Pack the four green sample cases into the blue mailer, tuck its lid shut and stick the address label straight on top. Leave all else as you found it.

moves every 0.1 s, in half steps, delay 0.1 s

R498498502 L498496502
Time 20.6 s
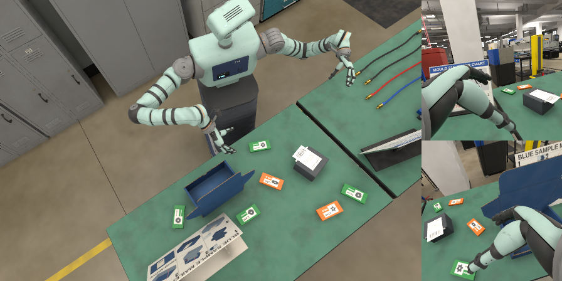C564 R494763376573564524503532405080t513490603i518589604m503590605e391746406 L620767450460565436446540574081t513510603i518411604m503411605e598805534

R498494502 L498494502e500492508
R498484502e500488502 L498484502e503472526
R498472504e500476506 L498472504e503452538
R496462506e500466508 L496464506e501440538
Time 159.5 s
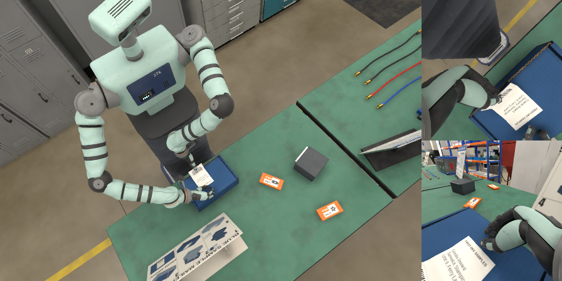C564 R464805336534572561588498453009t513529605i518550605m503551606e363744328 L447801360546562437539422451000t514465604i518458605m507457605e487707385

R502500502 Lm499510494
Rm499505502
Rm499505501 L498496504t504471484i498519490m500509495
hold
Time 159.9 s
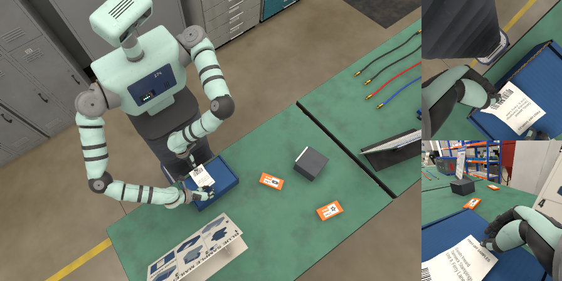C564 R464805336534572561588498453009t513529605i518550605m503550607e363743328 L448803360547562437539422452000t514465604i517458605m504458605e486708385

L502492498
L504484494m498511494
Rm500503501 L504476492
L504472490
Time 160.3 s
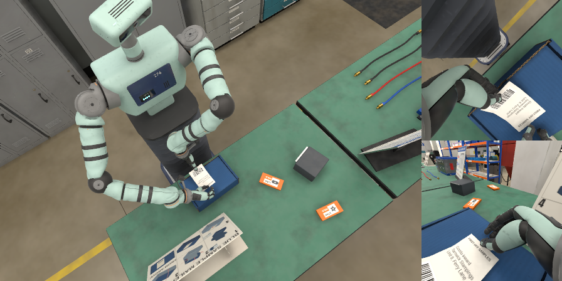C564 R464805336534572561588498453009t513529605i518550605m502551606e363743328 L447801359547562437539422452000t514465604i518458605m506458605e487707385

Rm500502501 L506472490m500509495
Rm500502501 L508472492
L508470492m502507496
Rm500502500 L508470494
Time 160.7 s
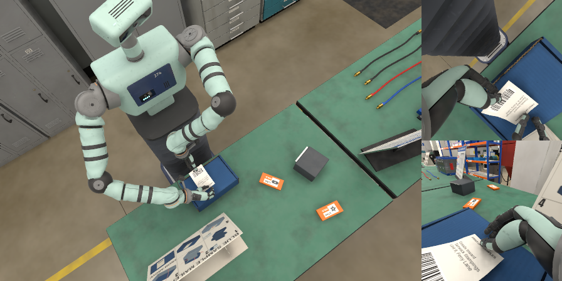C564 R464805336534572561588498453009t513529605i518550605m503551606e363743328 L448795356547562437539422452000t514465604i518458605m501459605e488702385

R494494496 L508470494
R480482483m500501500 L506468494
R463474469m501499500 L504474496m501509495
R449474463m501498499
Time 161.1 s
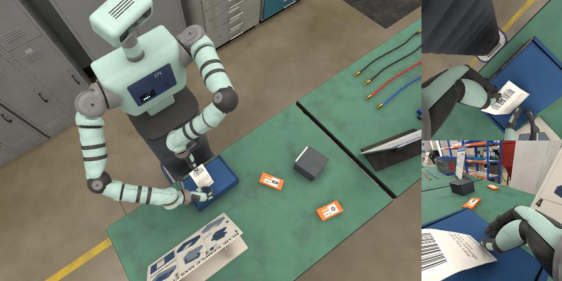C564 R462804334534572561588498453010t513529605i518550605m503553606e361742327 L450789354547562437539422452000t514465604i518458605m504458605e490697385

R441476466m500498499
R435474476500498500500 Lt502471484m497511494
R434470486500496502500 L506498498
R432468498502494502500 L514498488500502498500
